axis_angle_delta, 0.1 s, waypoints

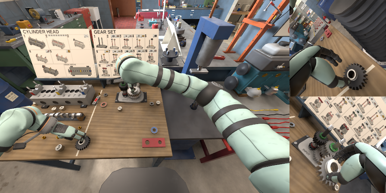R 502 50 202, -1 -1 -100, 100 0 -1, 33, tips 12 15 104, 21 60 105, 6 61 105. L 302 317 71, 0 0 -100, 0 100 0, 41, tips 13 -12 105, 21 -66 106, 5 -66 106. Base. Head -1 41. Camera 142 0 548, 66 -2 -75, -2 -100 0

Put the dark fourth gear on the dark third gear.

right position: 3.4 0.5 2.8; rotation: 0.60 -0.65 -0.47 0.8; gripper: 1.9; thumb: 0.4 3.5 -1.3; index: -0.3 -1.7 -0.5; middle: -0.1 -1.8 -0.7
left position: -0.1 0.0 -0.1; gripper: 4.2; thumb: -0.1 0.1 0.0; index: 0.0 -0.1 0.0; middle: 0.0 -0.1 0.0
base: 0.0 -0.1 0.0
head: -0.3 -0.1
